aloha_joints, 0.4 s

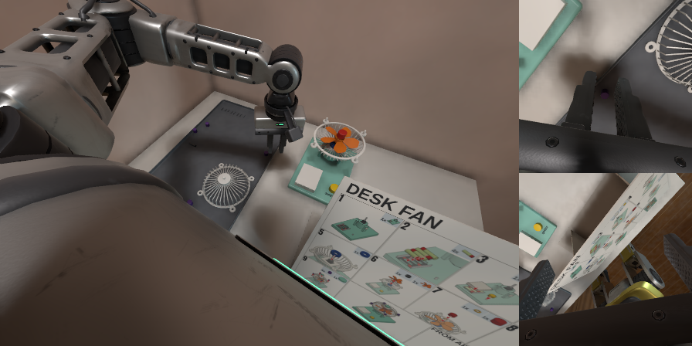R joints 158 56 -121 106 -49 107 -98, 325 -270 456, 0 0 -100, -58 -82 0, 110. L joints 89 47 -99 115 85 -81 -79, 394 169 142, 1 0 -100, -55 84 0, 20. Torso joints 429. Base. Head 32 57. Camera 99 37 508, 46 29 -84, 53 -85 0
[1.551, 0.816, -1.727, 1.998, 1.482, -1.418, -1.371, 0.18, 2.750, 0.973, -2.106, 1.857, -0.851, 1.869, -1.705, 1.00, 0.429, 0.000, 0.000, 0.000, 0.560, 0.997]

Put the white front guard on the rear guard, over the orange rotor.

[1.475, 1.190, -1.800, 2.311, 1.325, -1.364, -1.386, 0.18, 2.750, 0.973, -2.106, 1.858, -0.851, 1.869, -1.704, 1.00, 0.429, 0.000, 0.000, 0.000, 0.560, 0.997]
